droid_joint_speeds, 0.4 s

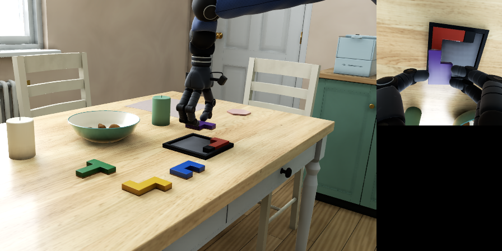R joints 115 19 -120 81 -72 27 44, 888 -98 63, -1 1 -100, -28 96 1, 44, tips 0 -33 159, 15 34 161, -15 34 161. Torso joints 467. Base. Camera 55 684 371, 72 -64 -27, -65 -75 5

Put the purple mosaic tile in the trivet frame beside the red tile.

[-0.04, 0.00, 0.01, -0.01, 0.03, -0.05, 0.08, 0.81, 0.000, 0.000, 0.000, 0.000, 0.000, 0.000, 0.000, -0.003, -0.001, -0.001, 0.000, 0.000, 0.000]
